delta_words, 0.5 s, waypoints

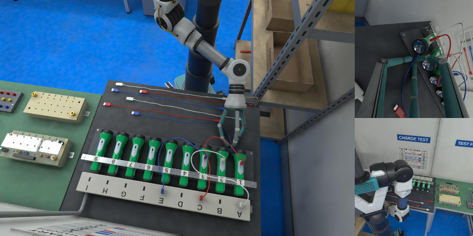R 217 780 242, -5 53 -85, -88 -42 -21, 14, tips 0 -12 199, 12 7 199, -11 9 199. Base. Camera 1594, 0 91 42, 100 0 0

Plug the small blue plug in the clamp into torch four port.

R left 1 down 3 near 1 tipaway 0 close 14t500506500i497497500m508493500 B500500500
